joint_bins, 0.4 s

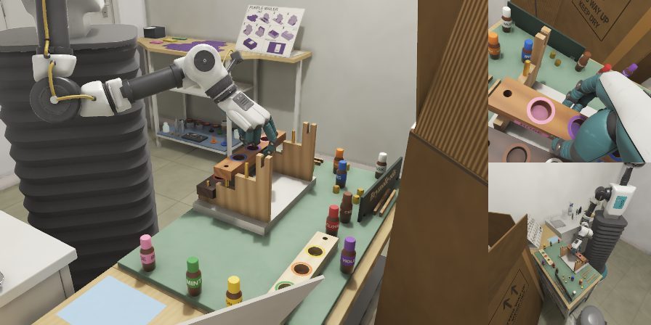R joints -11 16 115 -6 -72 58, 396 -338 133, 16 17 -97, 70 -72 -1, 38, tips 15 20 124, 24 73 125, 6 73 125, -10 42 56, -22 42 51. Torso joints 450. Base. Camera 175 -1184 513, 20 88 -43, 98 -22 0

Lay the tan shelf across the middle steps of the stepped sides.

127 127 124 127 132 128 63 128 128 128 128 128 128 128 128 128 128 128 128 128 128 128 128 128 128 128
